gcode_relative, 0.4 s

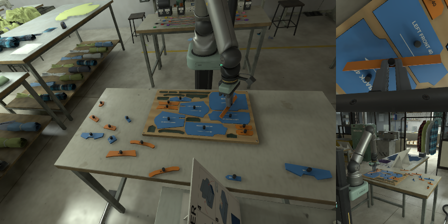R 489 130 55, 6 10 -99, 88 -48 0, 10. Base. Camera 1103 19 616, -68 -21 -71, -18 98 -12

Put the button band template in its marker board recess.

G91 G1 X-3.6 Y-6.3 Z-6.4 A17.9 B-9.2 C-1.5 S0.0
